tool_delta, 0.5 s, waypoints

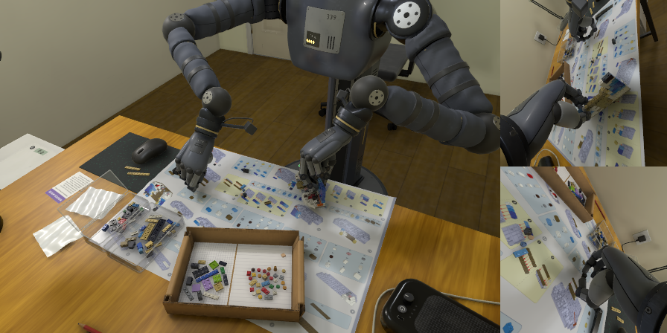R -182 603 662, -27 96 3, -30 -6 -95, 4, tips 18 32 107, 18 59 109, 6 44 67, -10 41 59, -21 40 54. L 119 546 590, 3 97 -25, 99 0 14, 3, tips 15 -38 124, 23 -55 125, 5 -57 126, -10 -43 56, -22 -42 51. Camera 611, -4 64 77, 100 7 0

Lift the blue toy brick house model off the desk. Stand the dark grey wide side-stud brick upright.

R498501500500459498496t500502499i501495498m500500500r500500500l500500500 L497506503489500459497t502478491i498510496m500511494r500500500l501502502
